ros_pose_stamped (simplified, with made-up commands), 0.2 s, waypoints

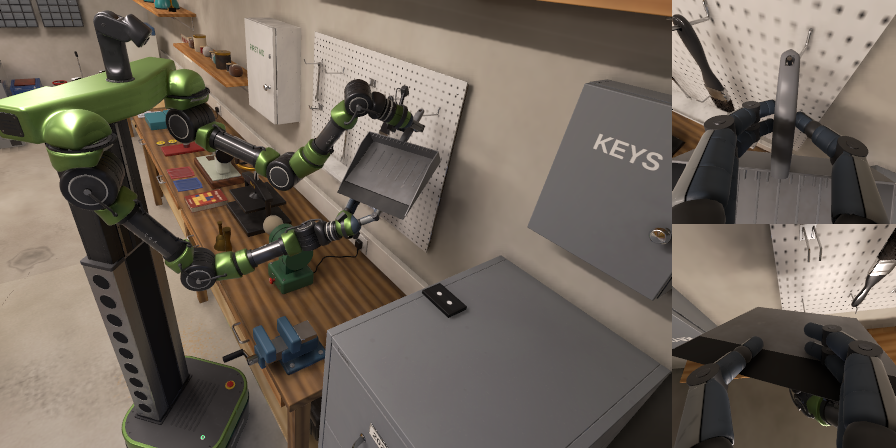R 737 119 568, 58 58 57, -71 70 1, 45, tips 0 -32 146, 12 30 147, -12 30 146. L 804 261 750, 37 79 -48, 91 -42 0, 15, tips 0 18 144, 12 -15 147, -12 -15 146. Camera 824 -922 1151, -16 82 -55, 97 23 6
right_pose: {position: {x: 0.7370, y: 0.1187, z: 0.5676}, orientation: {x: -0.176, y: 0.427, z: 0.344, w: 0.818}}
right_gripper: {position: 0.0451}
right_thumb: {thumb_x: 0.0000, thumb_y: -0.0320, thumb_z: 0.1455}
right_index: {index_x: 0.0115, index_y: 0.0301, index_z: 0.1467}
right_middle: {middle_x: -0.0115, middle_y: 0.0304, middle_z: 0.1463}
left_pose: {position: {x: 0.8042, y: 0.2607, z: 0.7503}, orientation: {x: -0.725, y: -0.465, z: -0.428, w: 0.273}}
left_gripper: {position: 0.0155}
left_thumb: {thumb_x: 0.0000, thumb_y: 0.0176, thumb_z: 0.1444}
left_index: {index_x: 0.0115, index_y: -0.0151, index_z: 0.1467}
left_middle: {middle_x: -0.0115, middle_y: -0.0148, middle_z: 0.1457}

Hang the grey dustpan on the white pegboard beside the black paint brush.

right_pose: {position: {x: 0.7479, y: 0.1567, z: 0.5305}, orientation: {x: -0.177, y: 0.425, z: 0.341, w: 0.820}}
right_gripper: {position: 0.0447}
right_thumb: {thumb_x: 0.0000, thumb_y: -0.0316, thumb_z: 0.1458}
right_index: {index_x: 0.0115, index_y: 0.0304, index_z: 0.1467}
right_middle: {middle_x: -0.0115, middle_y: 0.0304, middle_z: 0.1467}
left_pose: {position: {x: 0.8052, y: 0.2663, z: 0.7407}, orientation: {x: -0.722, y: -0.441, z: -0.456, w: 0.276}}
left_gripper: {position: 0.0013}
left_thumb: {thumb_x: 0.0000, thumb_y: -0.0086, thumb_z: 0.1314}
left_index: {index_x: 0.0115, index_y: 0.0081, index_z: 0.1358}
left_middle: {middle_x: -0.0115, middle_y: 0.0085, middle_z: 0.1344}
